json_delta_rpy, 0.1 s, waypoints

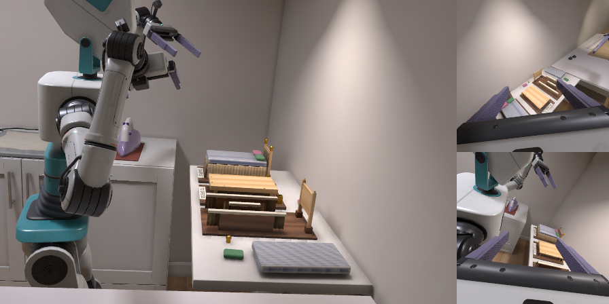R 232 -248 1320, 32 85 -42, 94 -22 26, 128. L 398 178 1398, 58 -68 -44, -76 -65 1, 128. Base. Camera 106 -1349 1473, 30 92 -27, 96 -28 10

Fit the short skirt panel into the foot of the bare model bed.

{"right": {"position": {"x": -2.5, "y": -1.4, "z": 0.0}, "rotation": {"roll": 0.0, "pitch": -0.2, "yaw": -0.1}}, "left": {"position": {"x": -2.5, "y": -1.4, "z": 0.5}, "rotation": {"roll": 0.0, "pitch": -0.1, "yaw": 0.0}}, "base": {"forward": 18.9, "left": 0.4, "turn_left": -0.5}}
